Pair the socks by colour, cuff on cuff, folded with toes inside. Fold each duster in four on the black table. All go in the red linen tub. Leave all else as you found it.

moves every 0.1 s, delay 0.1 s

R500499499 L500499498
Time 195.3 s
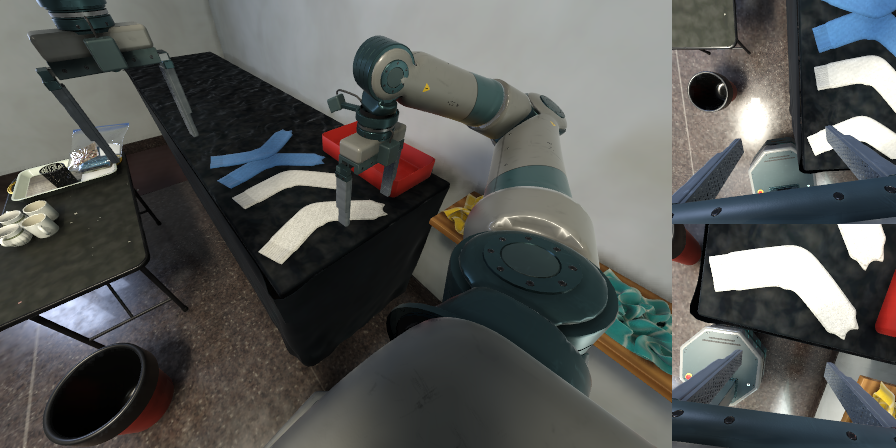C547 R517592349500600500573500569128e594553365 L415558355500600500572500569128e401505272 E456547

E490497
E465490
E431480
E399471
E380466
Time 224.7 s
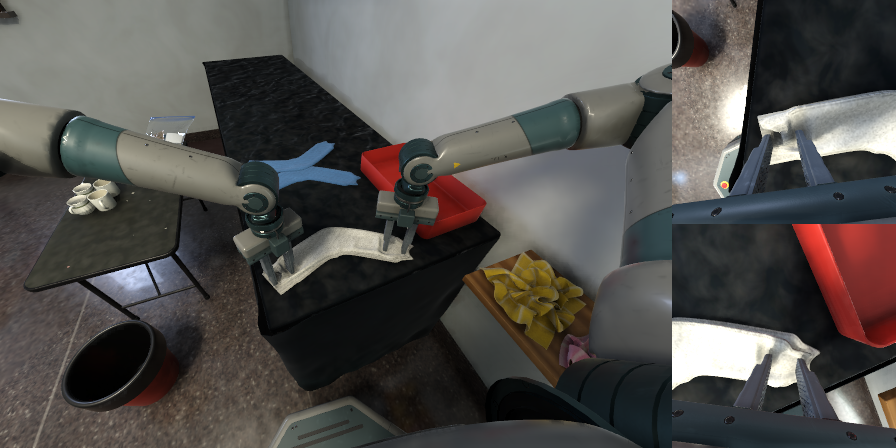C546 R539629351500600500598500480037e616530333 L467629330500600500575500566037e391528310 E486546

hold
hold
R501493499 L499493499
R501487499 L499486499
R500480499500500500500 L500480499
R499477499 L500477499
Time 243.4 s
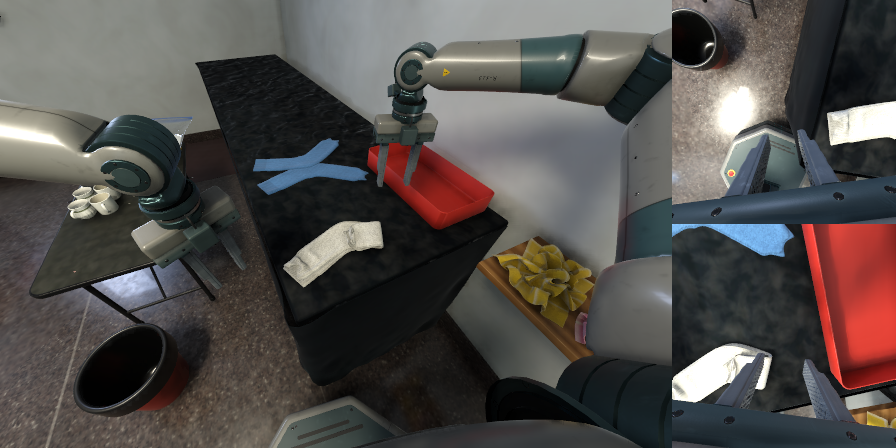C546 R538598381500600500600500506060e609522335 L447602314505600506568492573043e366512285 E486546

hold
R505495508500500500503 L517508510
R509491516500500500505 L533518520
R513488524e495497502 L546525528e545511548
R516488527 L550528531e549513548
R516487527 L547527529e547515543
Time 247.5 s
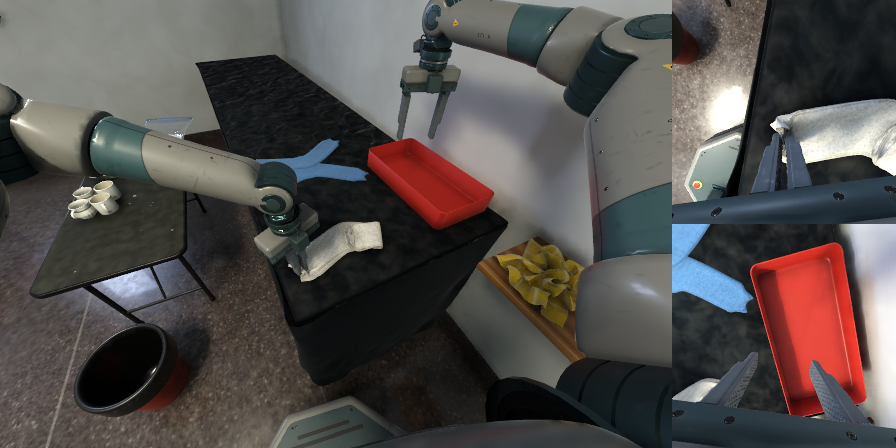C546 R558582417500600500600500505080e597521341 L478629335505600506568492573007e398529314 E486546

hold
hold
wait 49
L502492500498502501500e506494501
L503482501497504503500
L506474503496506504500
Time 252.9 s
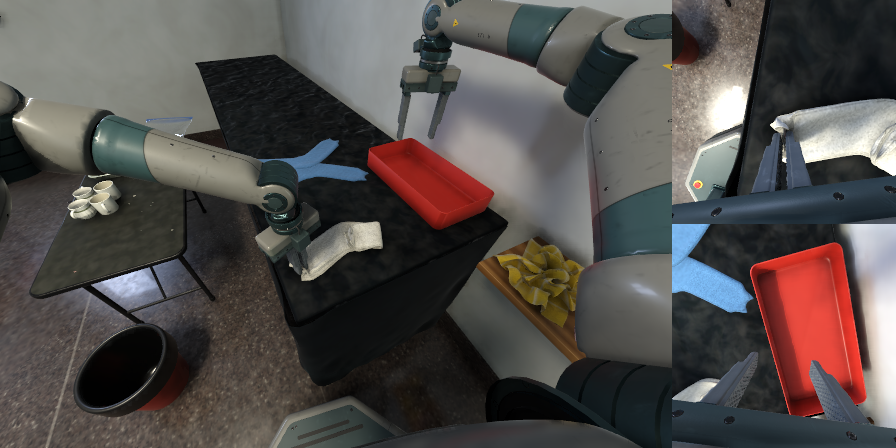C546 R558582417500600500600500505080e597521341 L478629335505600505569493572006e398529314 E486546

L508471504496507505500
L510471505495508505500
L513472507495508505500
L516473509495508505500
L519475511496507505500
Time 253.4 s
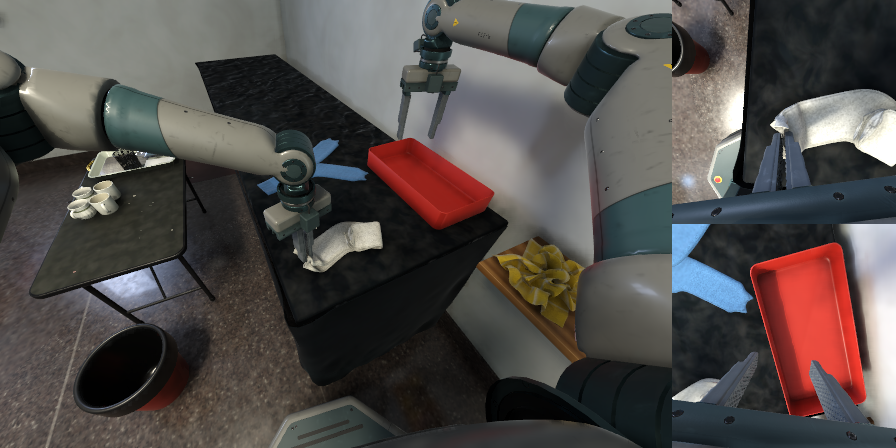C546 R558582416500600500600500505080e597521341 L481619337499600499575501566006e405523315 E486546

L522477513496507505500
L524479514496507506500
L525481515496508506500
L527483516496508506500e547499509
L528487517496508506500e549501508
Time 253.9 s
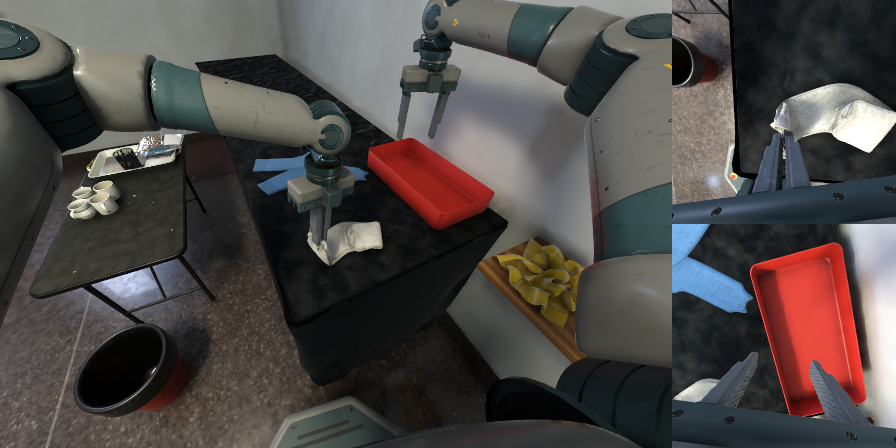C546 R557582416500600500600500505080e597521341 L491610343491599493581511557006e418520318 E486546

L529489518497507506500
L530493518497507506500
L530495518497508506500
L530499517497508506500
L529502517498508506500
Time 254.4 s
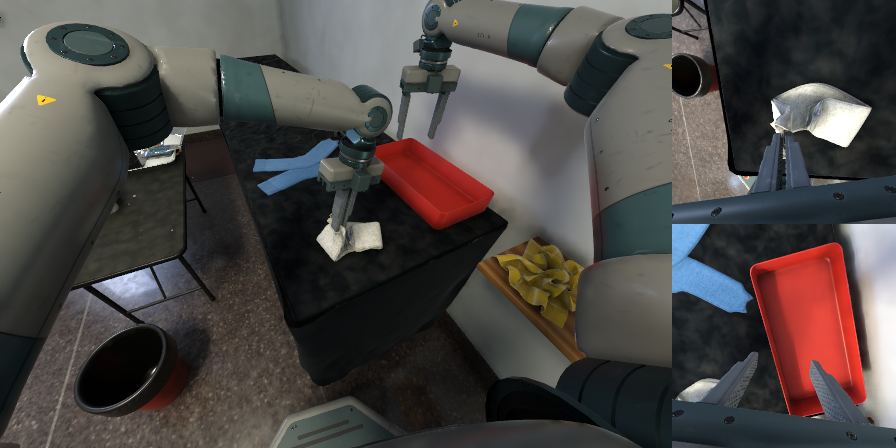C546 R557583416500600500600500505080e597521341 L502607350482598489585521548006e438521320 E486546

L528505516498508506500
L526507515498507506500
L523509513498507506500
L521511512499507505500e542540501
L516510509499506504500e528560504
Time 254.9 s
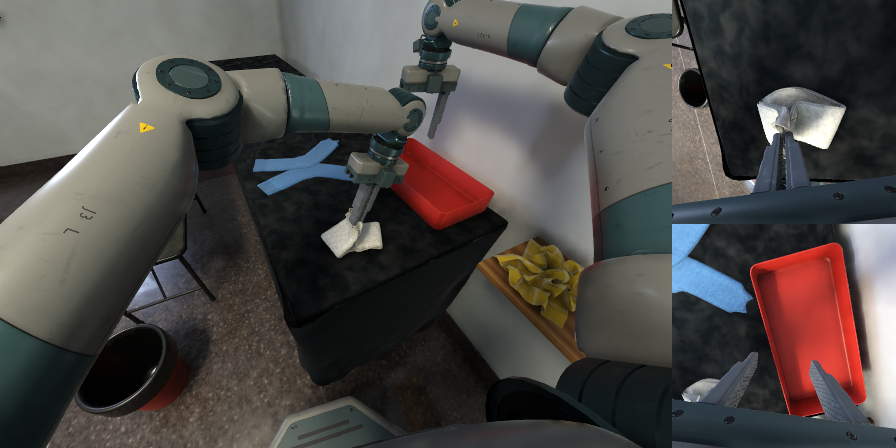C546 R557583416500600500600500505080e597521341 L513609356473595488588530538006e458528320 E486546

L510508505e515562505
R499499499 L503504502500501502500e509546503
hold
hold
hold
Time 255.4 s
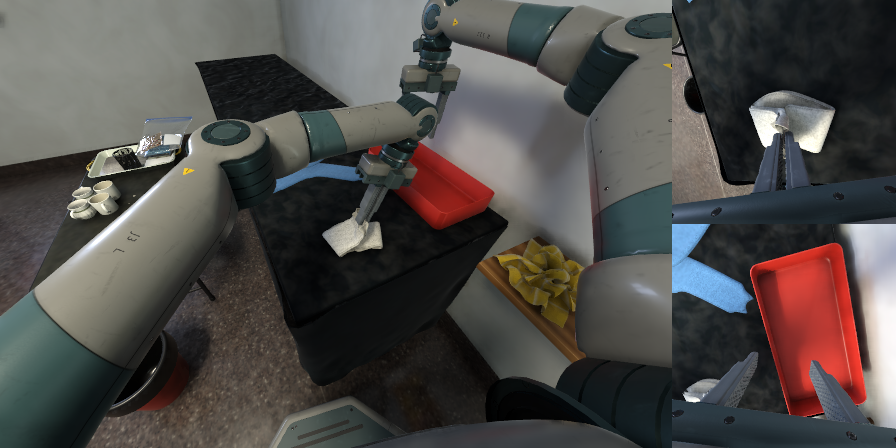C546 R557582416500600500600500505080e597521340 L516612358469594488588533534006e464546322 E486546

hold
hold
L501505501501501497500
L503511502502502494500
L505515503503503492500
L505517504503504491500
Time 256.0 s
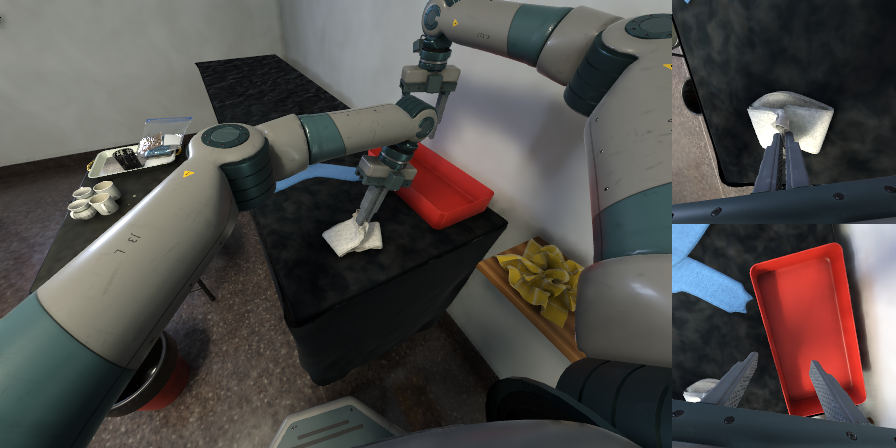C546 R557583416500600500600500505080e597521341 L516612359470595489588532534006e463547322 E486546

L506517504503504490500
L507517504503503490500
L506517504503503490500
L506515504503503490500
L504511502
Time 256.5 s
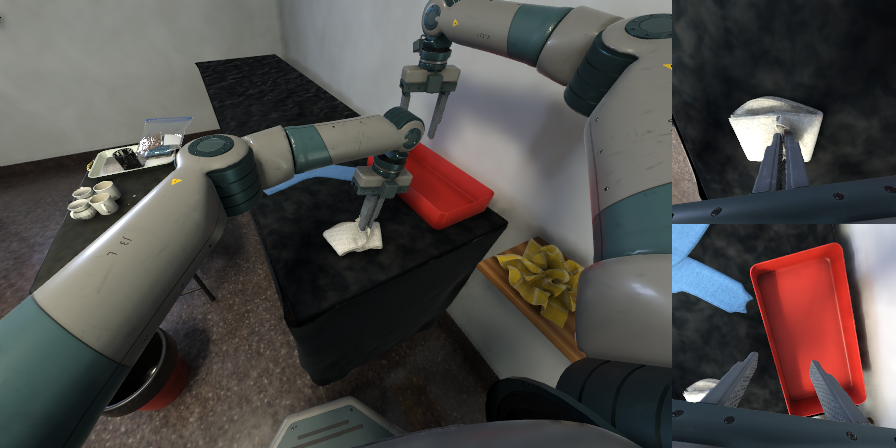C546 R557583416500600500600500505080e597521341 L519619361481598493593520531006e456552323 E486546

L502506501502501495500
hold
L500500499
hold
hold
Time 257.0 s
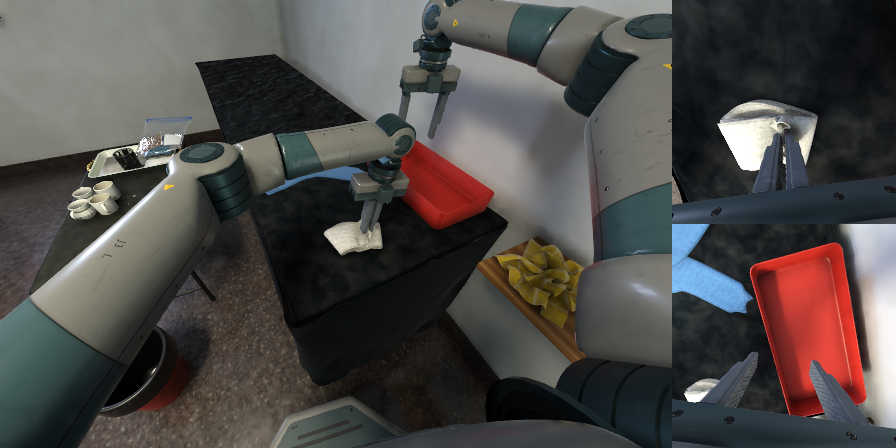C546 R557583416500600500600500505080e597521341 L521623362489599496595512529006e453554324 E486546

L500500499
L502500500
L503501500
L504500500500500500504
L504500500
L505499500500500500510
L505499501
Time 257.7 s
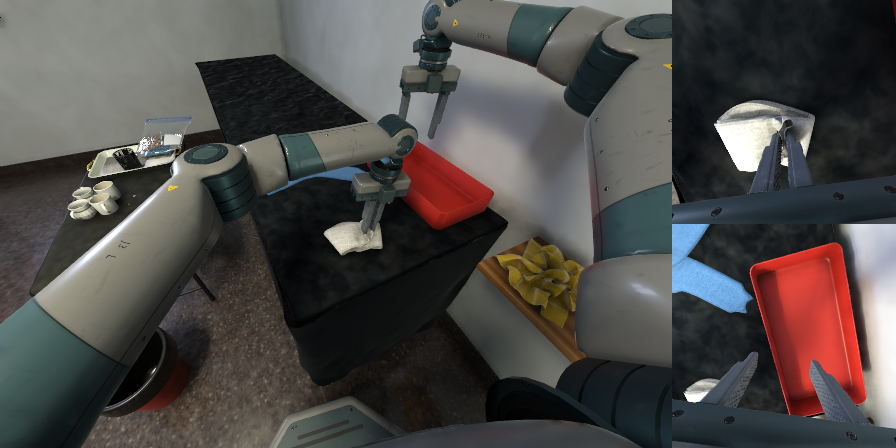C546 R557583416500600500600500505080e597521341 L522624362489599496595512529009e454555324 E486546

L506499501500501500510
L506499501
L507499501501500500500
L508499501501500499500
L511499502502500497500
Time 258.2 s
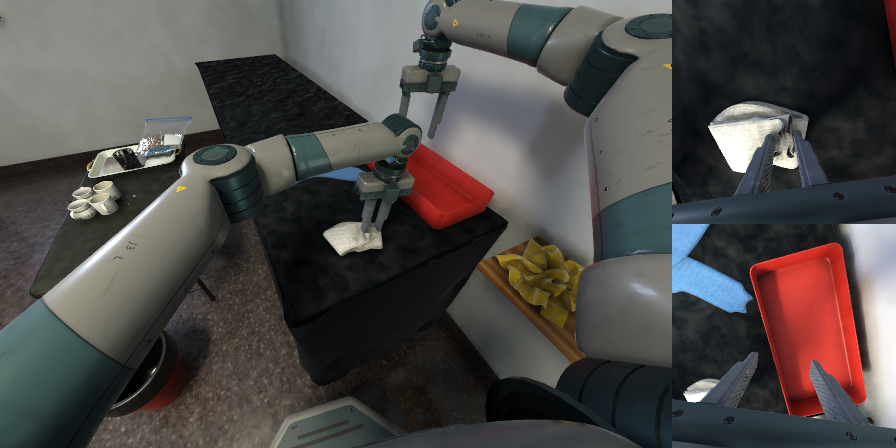C546 R557583416500600500600500505080e597521341 L524624363489599496595512529029e457555323 E486546

L513499503502500495500
L515499504502500495500e506499498
Re496500502 L515499504502500494500
L515498504502500495500
L513498503502500494500
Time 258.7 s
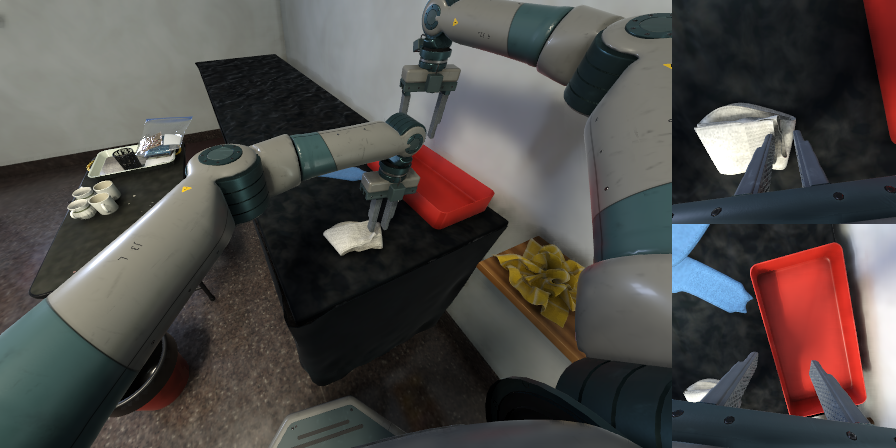C546 R557582416500600500600500505080e597521341 L529623364494600498595507529029e460554323 E486546

L511497502501500495503
L508491501501500496500
L506483501
L504470500
L503460500
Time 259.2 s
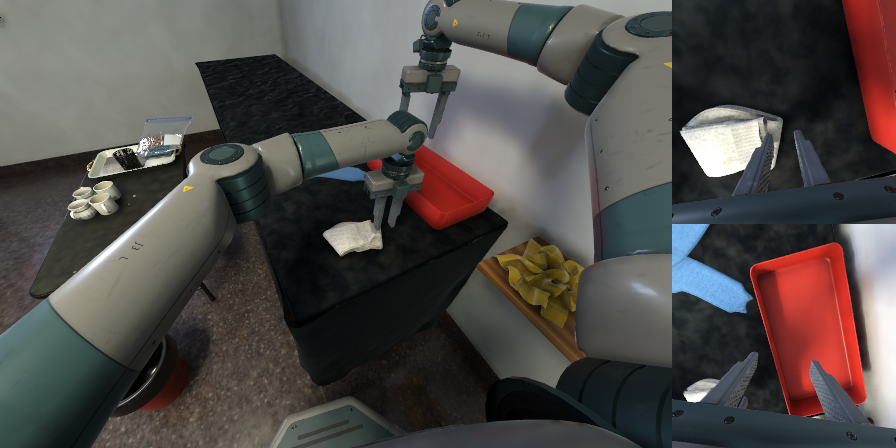C546 R557583416500600500600500505080e597521340 L534622366500600500596501529032e460554323 E486546

L502455499
L501457499
L499464498500500500503
L496471498
L492477498500501500500
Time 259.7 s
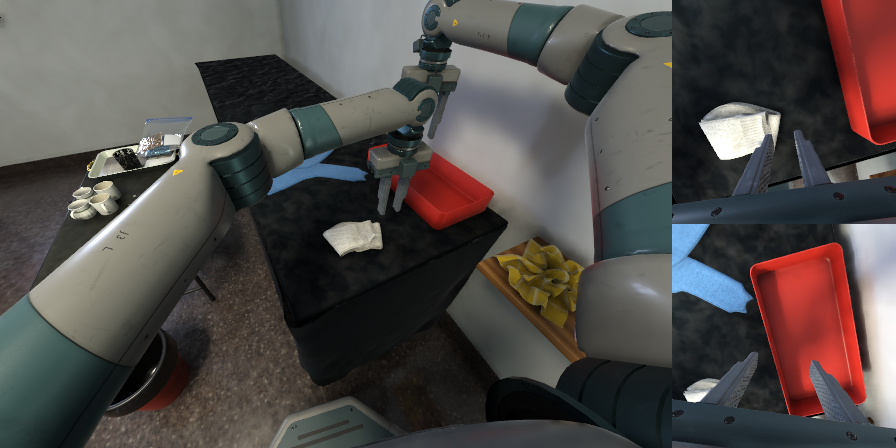C546 R557583416500600500600500505080e597521341 L535607366500600500596500529033e462546322 E486546

L488480497
L483481496
L478482495500501500500
L473483495
L469484494500501500500e470492503
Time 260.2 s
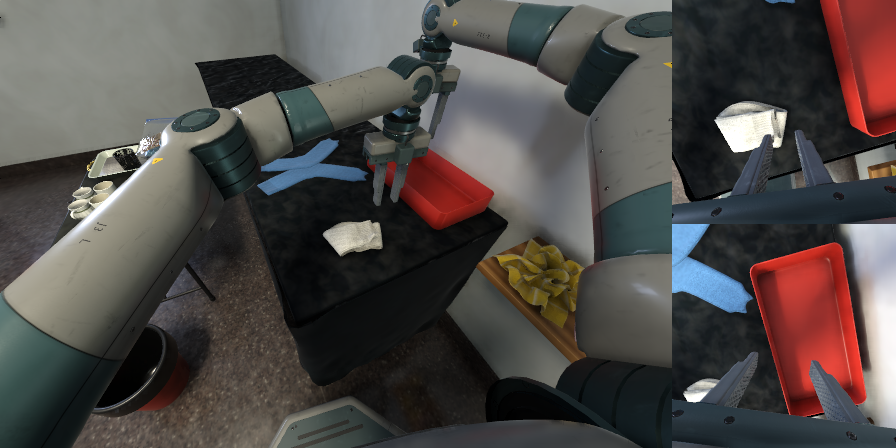C546 R557583416500600500600500505080e597521340 L530599365500600500596500528035e457542323 E486546

L464484493e463493502
L460485492500501500503e461492502
L456486491
L452487491
L448488490499501500500
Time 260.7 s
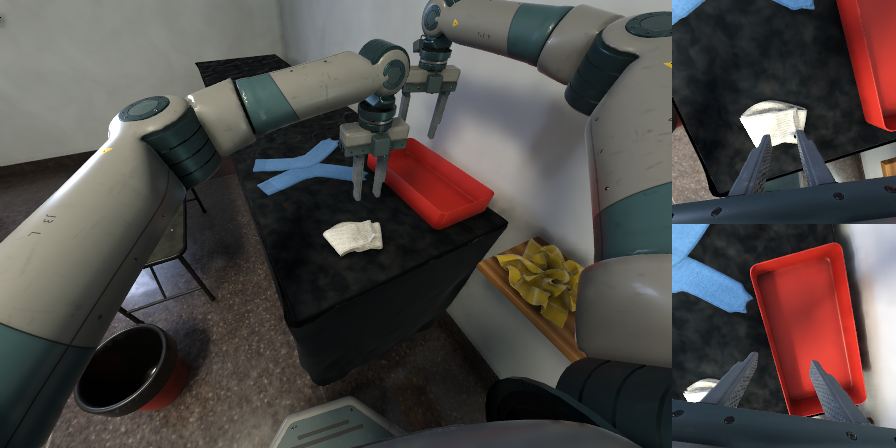C546 R557583416500600500600500505080e597521340 L517593363500600501596500527038e442539324 E486546

L444489489
L440490488
L437491488500501500500e442496490
L434493488e439486485
L431494487500501500500e437485481
